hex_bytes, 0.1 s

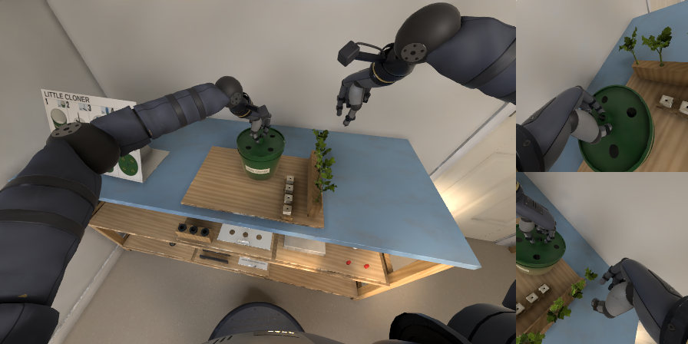R 229 259 438, 0 100 0, -7 0 100, 18, tips 15 23 124, 15 70 125, 6 44 74, -10 40 66, -22 39 60. L 10 396 525, 2 100 2, -67 3 -74, 10, tips 16 -29 124, 15 -63 125, 7 -45 63, -10 -43 56, -22 -42 51. Camera 565, 0 74 67, 100 0 0

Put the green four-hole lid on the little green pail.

800800800800800800CF48008008008008008008008008008008008008008008007FB8037F180080080EFFF800800800800800800800800800800800800800800800
